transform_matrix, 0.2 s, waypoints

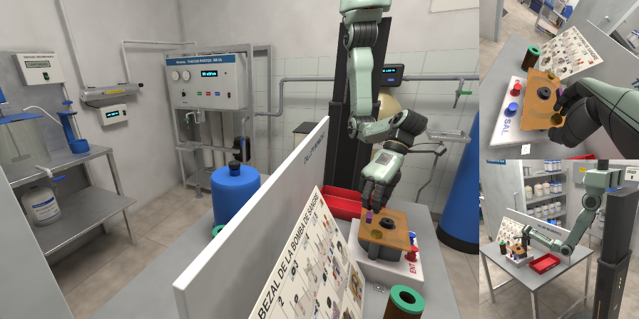R 641 150 148, 0 0 -100, 86 -51 0, 36, tips 19 29 149, 31 83 150, 8 84 150, -13 49 80. Base. Camera 1381 85 576, -80 -46 -38, -47 88 -5
matrix: 0.507 0.862 0.001 0.641 0.862 -0.507 -0.002 0.150 -0.001 0.002 -1.000 0.148; gripper: 0.036; thumb: 0.019 0.029 0.149; index: 0.031 0.083 0.150; middle: 0.008 0.084 0.150; ring: -0.013 0.049 0.080
base: 0.000 0.000 0.000

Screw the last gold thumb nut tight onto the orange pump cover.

matrix: 0.507 0.862 -0.001 0.641 0.862 -0.507 -0.002 0.150 -0.002 0.000 -1.000 0.153; index: 0.031 0.084 0.150
base: 0.000 0.000 -0.001
